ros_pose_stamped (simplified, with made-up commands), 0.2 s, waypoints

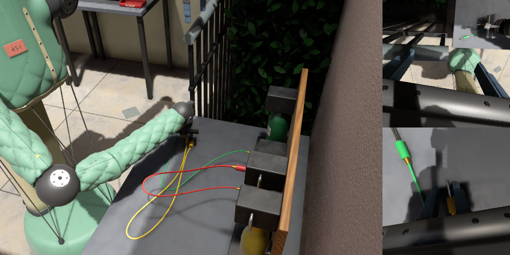R 633 256 16, -16 39 -91, 93 37 0, 24. L 580 451 463, 0 0 -100, 0 -100 0, 110. Base. Camera 1189 -658 993, -38 65 -66, 88 48 -3
right_pose: {position: {x: 0.6333, y: 0.2558, z: 0.0163}, orientation: {x: -0.546, y: -0.809, z: -0.121, w: 0.179}}
right_gripper: {position: 0.0245}
left_pose: {position: {x: 0.5804, y: 0.4512, z: 0.4629}, orientation: {x: 1.000, y: 0.001, z: 0.000, w: 0.000}}
left_gripper: {position: 0.1100}
base: {forward: 0.0000, left: 0.0000, turn_left: 0.000}

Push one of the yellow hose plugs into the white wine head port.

right_pose: {position: {x: 0.6386, y: 0.2465, z: 0.0163}, orientation: {x: -0.546, y: -0.809, z: -0.121, w: 0.178}}
left_pose: {position: {x: 0.5805, y: 0.4521, z: 0.4625}, orientation: {x: 1.000, y: 0.001, z: 0.000, w: 0.000}}
base: {forward: 0.0001, left: 0.0001, turn_left: 0.000}
